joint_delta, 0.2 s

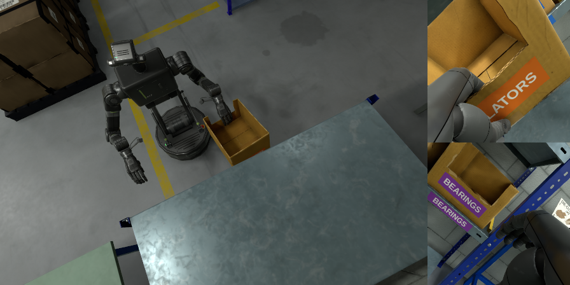R joints 16 32 -1 132 20 -70 16, 503 -272 900, 51 -2 -86, 86 10 50, 72, tips 15 3 125, 21 90 126, 4 90 125, -13 91 122, -28 93 108. L joints -13 12 23 139 32 -57 -13, 400 312 815, 49 2 -87, -87 10 -49, 0, tips 15 -37 124, 20 -52 125, 4 -50 125, -12 -48 121, -27 -49 109. Torso joints 217. Base. Camera 974 120 2123, -35 5 -94, 43 89 -12

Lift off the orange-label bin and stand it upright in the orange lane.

R499500501499502502500501t500500500i500500500r500500500l500499500 L498498499501499507497501t500470486i500517492m500507496r501503498l500500500 B500548500
